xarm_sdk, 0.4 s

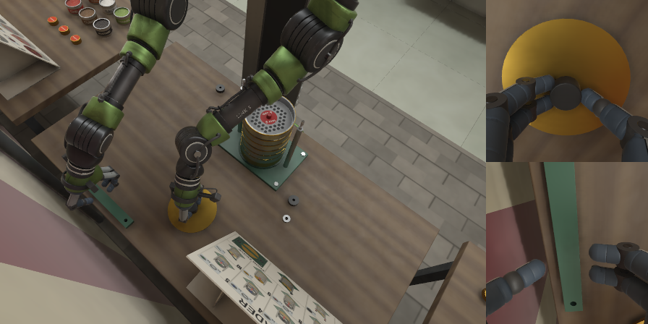R 626 -291 40, 0 0 -100, -94 35 0, 39, tips 0 -29 129, 12 28 130, -12 27 130. L 560 -45 27, 0 0 -100, 100 8 0, 25, tips 0 22 146, 12 -21 147, -12 -20 147. Base. Camera 788 147 851, -45 -12 -89, -35 93 6
right.set_servo_cartesian([625.7, -290.8, 40.2, -179.8, -0.1, -110.3])
right.set_gripper_position(263)
right.move_thumb(0.0, -28.6, 128.9)
right.move_index(11.5, 27.8, 130.1)
right.move_middle(-11.5, 27.4, 130.1)
left.set_servo_cartesian([559.8, -45.3, 27.3, -180.0, -0.1, 94.6])
left.set_gripper_position(169)
left.move_thumb(0.0, 21.7, 145.9)
left.move_index(11.5, -20.8, 147.1)
left.move_middle(-11.5, -20.1, 147.2)
base.move(0.0, 0.0, 0.0)

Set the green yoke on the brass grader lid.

right.set_servo_cartesian([625.8, -290.7, 40.3, -179.8, -0.1, -110.3])
right.move_thumb(0.0, -28.8, 128.9)
right.move_index(11.5, 28.4, 130.5)
right.move_middle(-11.5, 27.0, 130.3)
left.set_servo_cartesian([551.5, -42.5, 66.8, -180.0, 0.0, 96.1])
left.set_gripper_position(52)
left.move_thumb(0.0, 3.7, 138.9)
left.move_index(11.5, -6.8, 142.1)
left.move_middle(-11.5, -6.1, 142.2)
